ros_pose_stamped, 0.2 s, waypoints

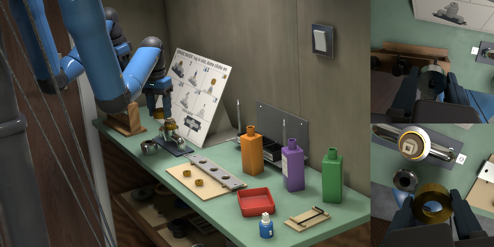R 409 48 156, 0 0 -100, 44 -90 0, 51. L 443 332 237, 23 8 -97, -8 -99 -10, 38. Base. Camera -453 -1584 801, 47 81 -35, 84 -54 -10
right_pose: {position: {x: 0.4093, y: 0.0480, z: 0.1560}, orientation: {x: -0.975, y: -0.224, z: -0.002, w: 0.000}}
right_gripper: {position: 0.0510}
left_pose: {position: {x: 0.4433, y: 0.3318, z: 0.2372}, orientation: {x: -0.991, y: 0.044, z: -0.116, w: 0.044}}
left_gripper: {position: 0.0380}
base: {forward: 0.0000, left: 0.0000, turn_left: 0.000}

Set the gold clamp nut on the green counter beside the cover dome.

right_pose: {position: {x: 0.3861, y: 0.0271, z: 0.1410}, orientation: {x: -0.989, y: -0.147, z: -0.002, w: 0.000}}
right_gripper: {position: 0.0413}
left_pose: {position: {x: 0.4435, y: 0.3320, z: 0.2373}, orientation: {x: -0.991, y: 0.044, z: -0.116, w: 0.044}}
left_gripper: {position: 0.0281}
base: {forward: 0.0001, left: 0.0000, turn_left: 0.000}
